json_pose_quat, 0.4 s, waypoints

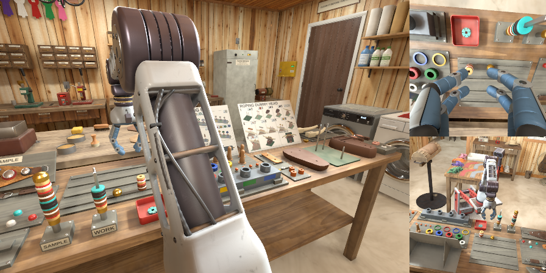R 855 -280 206, 1 2 -100, 48 88 2, 32, tips 18 -24 146, 18 24 147, -18 24 147, -18 -24 147. Base. Camera 291 112 468, 51 -80 -33, -84 -54 0
{"arm": {"position": [0.855, -0.280, 0.206], "rotation": [0.000, 0.247, 0.969, 0.012], "gripper": 0.032, "thumb": [0.018, -0.024, 0.146], "index": [0.018, 0.024, 0.147], "middle": [-0.018, 0.024, 0.147], "ring": [-0.018, -0.024, 0.147]}, "base": [0.000, 0.000, 0.000]}

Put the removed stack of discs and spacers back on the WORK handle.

{"arm": {"position": [0.866, -0.321, 0.081], "rotation": [0.000, 0.289, 0.957, 0.001], "gripper": 0.031}}
